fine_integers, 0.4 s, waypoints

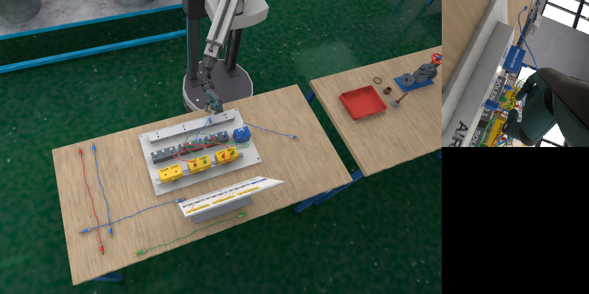R 624 -332 897, 74 -58 -34, 64 77 8, 5, tips 18 31 104, 18 65 105, 6 36 86, -8 32 78, -18 32 70. Base. Camera 1406 -709 2276, -38 23 -90, 35 93 9
62443,-33190,89708,7075,18003,-3907,492,1766,3062,10398,1790,6471,10494,628,3637,8647,-828,3154,7804,-1821,3245,7035,0,0,0

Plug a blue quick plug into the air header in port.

61810,-32725,90451,7066,18000,-3905,514,1780,3019,10380,1843,6504,10462,618,3659,8676,-820,3101,7730,-1792,3277,7060,-2,13,0
